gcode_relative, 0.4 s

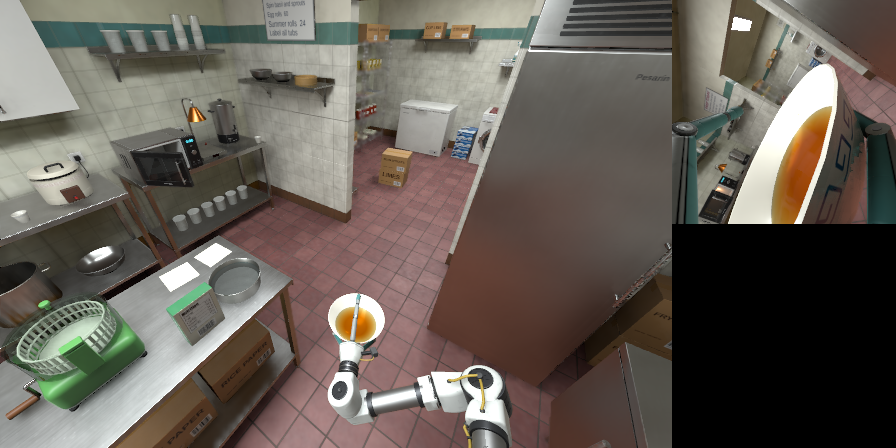R 691 -83 161, 98 -19 -4, -4 1 -100, 140, tips 0 -76 199, 66 38 200, -66 38 199. Base. Head 0 36. Camera 115 -6 984, 81 0 -59, 0 -100 0

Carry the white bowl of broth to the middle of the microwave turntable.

G91 G1 X0.1 Y-0.4 Z-0.1 A0.0 B0.0 C0.0 S124.4
M100 (base) 10.0 -6.0 0.3
